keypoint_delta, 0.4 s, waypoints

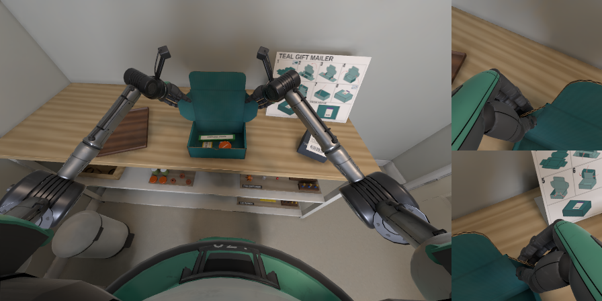R 94 363 523, -60 72 35, 65 18 74, 1, tips 15 36 124, 21 51 124, 4 52 124, -13 53 121, -28 53 109. L -158 365 534, 62 73 29, 58 -18 -80, 0, tips 14 -37 124, 18 -49 123, 2 -50 125, -13 -51 121, -27 -50 109. Base. Head 2 50. Camera 561, 0 80 60, 100 0 0

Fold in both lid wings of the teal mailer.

R510486495490498488509504510t500492499i501514501m500511500r500511500l499511500 L499501500500501500500501500t505470486i502512494m503512493r500502499l500501500 B500500500
